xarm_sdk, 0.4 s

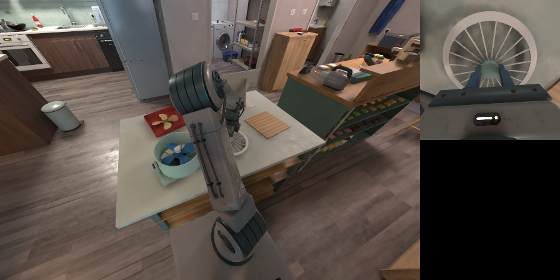R 465 -188 41, 0 -1 -100, 65 -76 1, 40. Base. Head -22 46. Camera -2 119 600, 64 -26 -72, -38 -93 0
arm.set_servo_cartesian([464.9, -187.9, 41.3, 179.5, 0.3, 40.3])
arm.set_gripper_position(307)
base.move(0.0, 0.0, 0.0)
head.move(-22.3, 46.1)

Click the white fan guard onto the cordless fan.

arm.set_servo_cartesian([460.1, -149.6, 129.0, 179.7, 0.6, 55.5])
arm.set_gripper_position(2)
